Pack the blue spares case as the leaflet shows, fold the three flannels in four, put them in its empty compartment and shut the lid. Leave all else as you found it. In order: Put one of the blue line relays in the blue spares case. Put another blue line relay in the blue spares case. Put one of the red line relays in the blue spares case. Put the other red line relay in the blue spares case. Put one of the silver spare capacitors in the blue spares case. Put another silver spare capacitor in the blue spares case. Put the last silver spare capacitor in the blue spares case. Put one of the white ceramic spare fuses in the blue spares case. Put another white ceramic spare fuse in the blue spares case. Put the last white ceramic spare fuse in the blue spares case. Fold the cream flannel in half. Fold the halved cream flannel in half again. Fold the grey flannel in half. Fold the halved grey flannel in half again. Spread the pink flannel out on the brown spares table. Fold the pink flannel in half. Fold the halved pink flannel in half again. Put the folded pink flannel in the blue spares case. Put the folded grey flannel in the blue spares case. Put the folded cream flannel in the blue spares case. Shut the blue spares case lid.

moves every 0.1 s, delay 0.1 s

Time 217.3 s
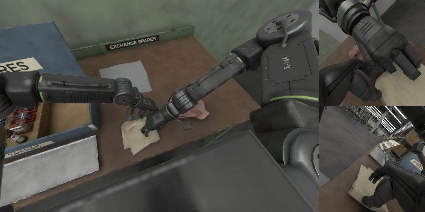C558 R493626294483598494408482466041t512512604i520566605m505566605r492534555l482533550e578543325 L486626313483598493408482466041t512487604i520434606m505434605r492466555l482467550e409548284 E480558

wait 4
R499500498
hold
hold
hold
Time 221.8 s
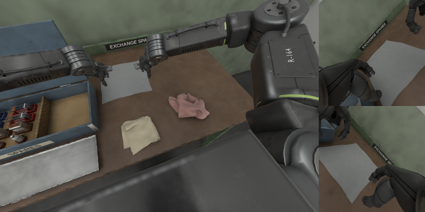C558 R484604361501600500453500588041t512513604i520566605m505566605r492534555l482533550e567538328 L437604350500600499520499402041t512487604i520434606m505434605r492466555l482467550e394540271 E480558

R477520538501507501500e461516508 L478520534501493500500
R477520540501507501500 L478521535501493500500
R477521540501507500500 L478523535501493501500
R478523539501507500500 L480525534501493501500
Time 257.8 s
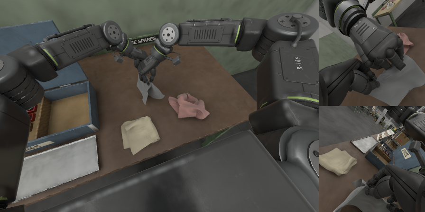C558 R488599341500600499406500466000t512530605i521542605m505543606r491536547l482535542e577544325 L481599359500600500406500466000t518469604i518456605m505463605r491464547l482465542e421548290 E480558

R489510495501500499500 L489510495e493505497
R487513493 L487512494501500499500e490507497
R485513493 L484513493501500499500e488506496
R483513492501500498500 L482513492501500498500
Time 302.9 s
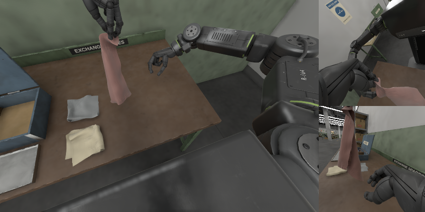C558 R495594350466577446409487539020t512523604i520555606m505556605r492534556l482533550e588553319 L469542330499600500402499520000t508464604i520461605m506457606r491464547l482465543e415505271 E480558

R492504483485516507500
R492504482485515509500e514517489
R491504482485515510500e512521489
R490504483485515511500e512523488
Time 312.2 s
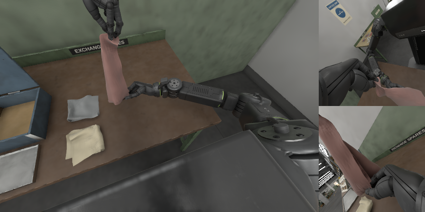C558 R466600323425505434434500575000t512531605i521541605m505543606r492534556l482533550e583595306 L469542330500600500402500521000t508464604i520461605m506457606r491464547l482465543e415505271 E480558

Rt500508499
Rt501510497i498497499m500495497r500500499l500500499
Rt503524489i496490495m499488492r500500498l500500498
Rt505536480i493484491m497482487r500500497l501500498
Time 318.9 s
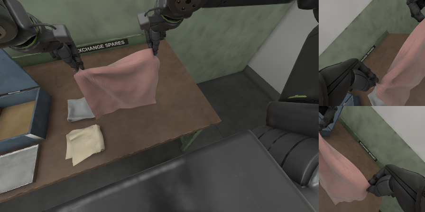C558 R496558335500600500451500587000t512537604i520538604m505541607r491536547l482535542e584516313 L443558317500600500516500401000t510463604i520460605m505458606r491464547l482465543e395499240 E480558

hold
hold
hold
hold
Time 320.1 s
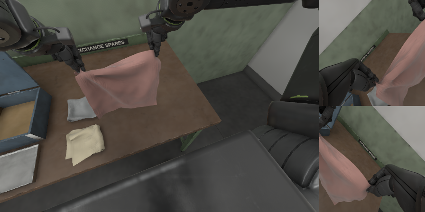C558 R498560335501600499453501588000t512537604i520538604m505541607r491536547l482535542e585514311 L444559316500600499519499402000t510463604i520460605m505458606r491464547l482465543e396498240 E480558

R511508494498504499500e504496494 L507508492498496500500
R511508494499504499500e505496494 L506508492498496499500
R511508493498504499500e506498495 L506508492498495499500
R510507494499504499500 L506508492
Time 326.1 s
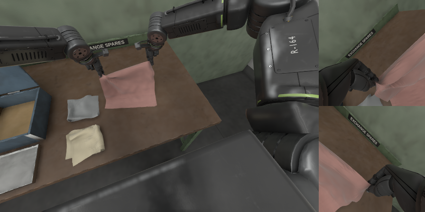C558 R490599373505599487467514593000t512537604i520539604m505542607r491536547l482535542e561527326 L434599353505599487533486407000t510462603i520460605m505457606r491464547l482465543e402526275 E480558

hold
hold
hold
hold
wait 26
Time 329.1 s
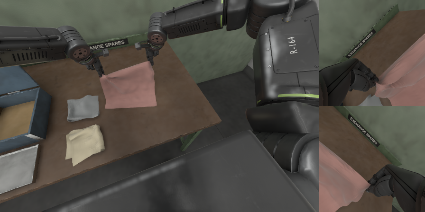C558 R490599373505599487467514593000t512537604i520539604m505542607r491536547l482535542e561527326 L433599353505599487533486407000t510462603i520460605m505457606r491464547l482465543e403526275 E480558

hold
hold
hold
hold
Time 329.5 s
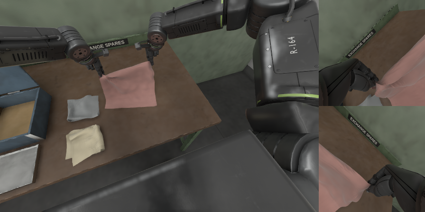C558 R490599373505599487467514593000t512537604i520539604m505542607r491536547l482535542e561527326 L433599353505599487533486407000t510462603i520460605m505458606r491464547l482465543e403526275 E480558

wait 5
R500501501 L499502501
R500504503 L499504503
R499508506500501500500 L499508506
R499511509 L499511508
R499514511 L499513511501501501500
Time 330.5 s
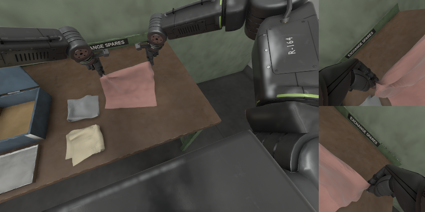C558 R490600374505599487467514593000t512537604i520539604m505542607r491536547l482535542e561528327 L433600354505599487533486407000t510462603i520460605m505458606r491464547l482465543e403527276 E480558

R499516513501502500500 L499515513
R499516514 L499516514501502501500
R499517514 L498516514
R499516514501501501500 L499516514501501500500e511515512
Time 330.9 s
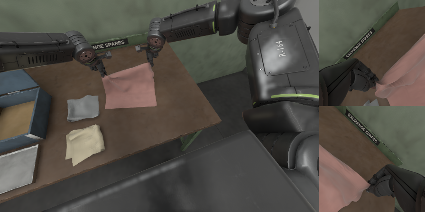C558 R490606378505599487469514594000t512537604i520539604m505542607r491536547l482535542e558532328 L433605358504599487532487406000t510462603i520460605m505457606r491464547l482465543e405531279 E480558

R499517514501502501500e492521505 L499516514501501500500e511515511
R499516514e492522505 L499516514e512516511
R499517514501502500500 L499517513501501500500e511517510
R499517514 L498517514501501500500
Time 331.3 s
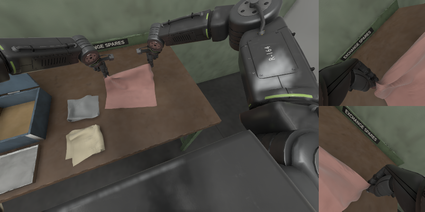C558 R489611383504599488470513595000t512536604i520539604m505542607r491536547l482535542e556538329 L432611363504599488531487406000t510462603i520460605m505457606r491464547l482465543e408536282 E480558

R499517514501501500500 L498517514501502500500
R499517514501501500500 L498516514
R499516514501502500500 L499516514
R499517514 L499516513501501501500e511528508
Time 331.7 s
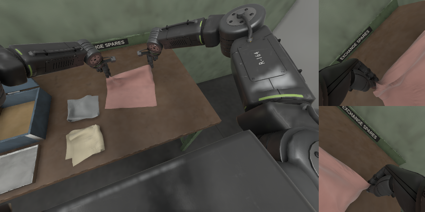C558 R489618389504599488471512595000t512536604i520539604m505542607r491536547l482535542e551544330 L432617369503599488529488405000t510462603i520460605m505457606r491464547l482465543e413543286 E480558

R498516513501502500500 L499516514
R499517513 L498517513502501500500
R498517513501501501500 L498517513502501500500
R499516514501501501500 L498516513
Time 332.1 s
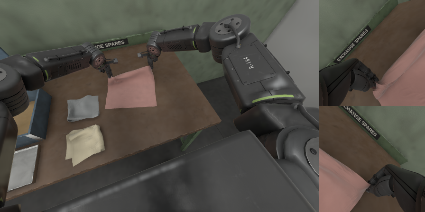C558 R488624394504599489473512596000t512536604i520539604m505542607r491536547l482535542e547550331 L431623374503599489528488405000t510462603i520460605m505457606r491464547l482465543e417552288 E480558

R499516514501502501500 L498516514501502501500
R499514512 L499514513
R499513510 L499513510
R500510507501501500500 L499509507
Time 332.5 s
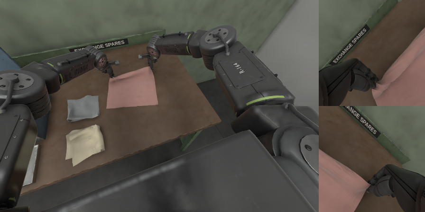C558 R488629398503599489474511596000t512536604i520539604m505542607r491536547l482535542e543555330 L431628379503599489526489404000t510462603i520460605m505457606r491464547l482465543e422558290 E480558

R500507505 L499507504
hold
hold
hold
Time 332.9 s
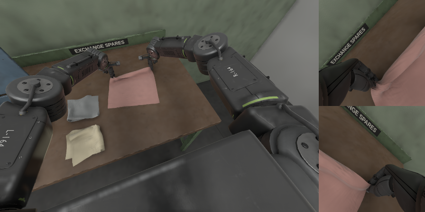C558 R487632401503599489475511596000t512536604i520539604m505542607r491536547l482535542e540558330 L430631381502599490526489404000t510462603i520460605m505457606r491464547l482465543e428562291 E480558

hold
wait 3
L500498496
hold
hold
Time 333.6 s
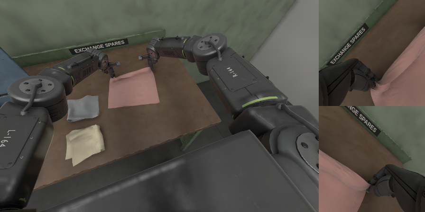C558 R487632401503599490475511596000t512536604i520539604m505542607r491536547l482535542e539558330 L430631381502599490526490404000t510462603i520460605m505457606r491464547l482465543e427562291 E480558

hold
hold
R501498498501500500500t505531482i495487493m498484488r500500501l500500501 L500498498501501500500t507472483i495513493m499515490
R501497499t502511494i499502500m500499496r500498502l501499503 L500497498t504492495i499498499m500500496r500500502l500500502
R501495499t500485500i501519502m500519500r500499505l501498506 L499496499t503517501i500481501m501483499r500503505l501503504
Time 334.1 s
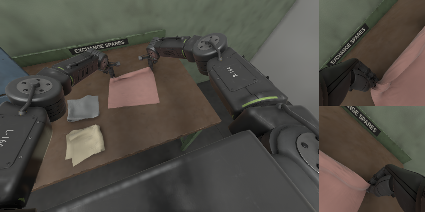C558 R487632401503599490475510596000t512537604i519540605m505543606r491535548l482535543e540558330 L430631381502599490525490404000t510462603i520459605m505456605r492464547l482465543e427562291 E480558

R501494500501500500500t500475501i501523501m500519499r500499507l501497505 L499495499501500500500t502526502i501475501m500478500r500502504l501503505
R500494500502500500500t500472501i500522500m499523499l500499504 L499494499502500500500t502528502i499477500m500479500r500501503l501502505
R500493500t500484500i499514499m500512499r500500504l500499502 L499493499t500515500i499488499m500489500r500500502l500500503
R500493499502500501500t500495500i499506500m500505500l500500501 L499492499502500501500t500505500i499496500m500497500l500500502
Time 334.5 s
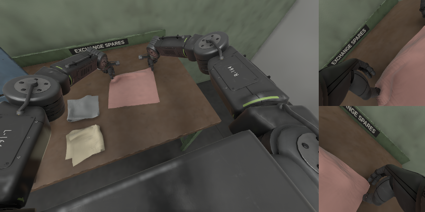C558 R488630402503600492475509596041t512512605i520564605m505566605r491534554l482533549e540557330 L430629382502600492525491404042t513488605i520434605m505433605r492466552l482468549e426561291 E480558

R500492499t500501500l500500501 L499492499t500499500r500500502
R500492499 L499492499t500499500i500501500m500501500l500500501
R500492499501500500500 L500492498501500500500r500500502
R500492499502500500500 L499492498502500500500
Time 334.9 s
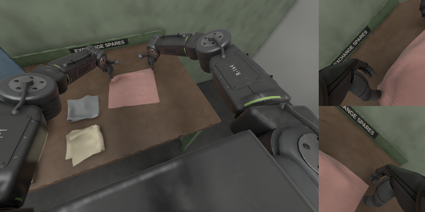C558 R487628402502600493475507596041t512513605i520566606m505566605r491534555l482533550e541556330 L430627382501600493525493404041t513487605i520434605m505434605r492466554l482468550e425560291 E480558

R500492499 L499492498
R499492498 L499492498
R500493498 L499493498501500500500
R500495498501500500500 L500495498
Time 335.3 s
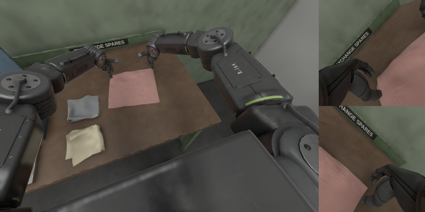C558 R487626402502600494475506597041t512513605i520566606m505566605r491534556l482533550e542555330 L429625382501600494525494403040t513487604i520434605m505434605r492466555l482467550e423558290 E480558

R500496499 L500496498501500500500
hold
hold
hold
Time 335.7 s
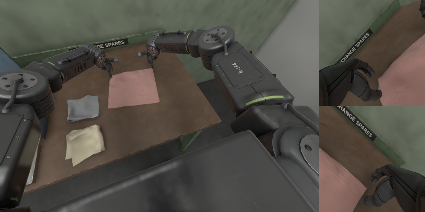C558 R487625402502600495475505597041t512513605i520566606m505566605r491534556l482533550e542554330 L429624383501600495525495403040t513487604i520434605m505434605r492466555l482467550e423557290 E480558

R500498493500501500500e500497500 L501499495
R499498488501501501500e504493501 L502498492501501500500
R499498480501502501500e508487501 L504498487501502501500
R498497474501502501500 L505497482502503501500
R498497469501503500500 L507497478502503500500
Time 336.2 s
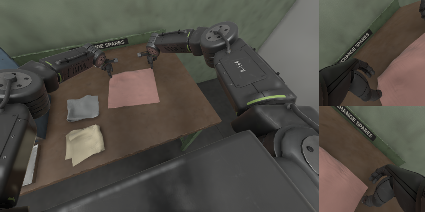C558 R487625399501600496476504597041t512513605i520566606m505566605r491534556l482533550e545550330 L430624380501600496524496403040t513487604i520434605m505434605r492466555l482467550e418554288 E480558

R497497466502503500500e515494500 L508498476502503500500e478491490
R496497464502503500500 L509498476502504500500
R496496463502503500500 L509498476502504500500
R496496463502503500500 L509501477502504500500
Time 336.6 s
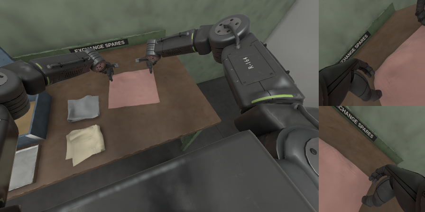C558 R486624390501600498479502598041t512513605i520566606m505566605r491534556l482533550e549547331 L432623374500600498521498402040t513487604i520434605m505434605r492466555l482467550e412551286 E480558

R496498464502503500500 L508506478501503500500
R497505466501503501500 L506512482
R498512471 L504516486500501500500
R501519478 L503518490
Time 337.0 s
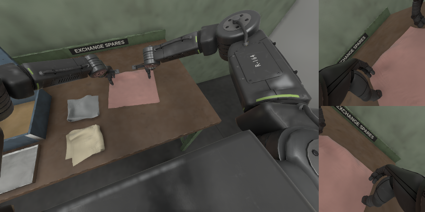C558 R485623379500600500483500598041t512513605i520566606m505566605r491534556l482533550e553545331 L435625368500600500517500402040t513487604i520434605m505434605r492466555l482467550e407549283 E480558

R501521486e495511501 L502517493
R502519491 L502514495
R501515495 L501510497
R501508497
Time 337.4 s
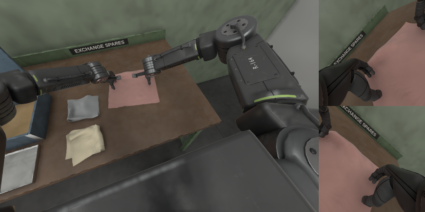C558 R485630373500600500484500599041t512513605i520566606m505566605r491534556l482533550e553549331 L435631365500600500517500401040t513487604i520434605m505434605r492466555l482467550e407553282 E480558

R501504498 L501502498
hold
hold
hold
